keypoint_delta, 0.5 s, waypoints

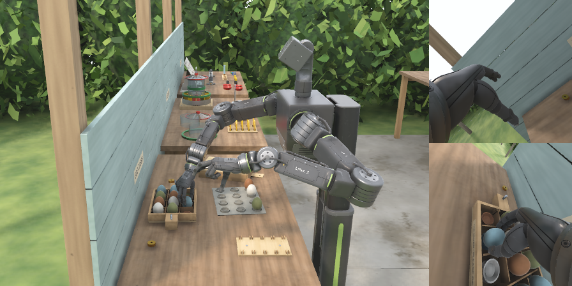R -110 823 1721, 0 100 0, -54 0 -84, 41, tips 12 12 104, 20 65 105, 6 66 106, -8 36 47, -18 35 43. L -16 561 1303, -57 82 4, 82 57 -5, 81, tips 13 11 103, 20 -89 104, 5 -90 105, -8 -34 56, -18 -32 50. Base. Camera 882, 0 32 95, 100 0 0

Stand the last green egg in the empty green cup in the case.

R548444503493499517512499484t500495500i500506500m500506500r500498506l500498505 L500500500t500500500i500500500m500500500r500500500l501500500 B500500500
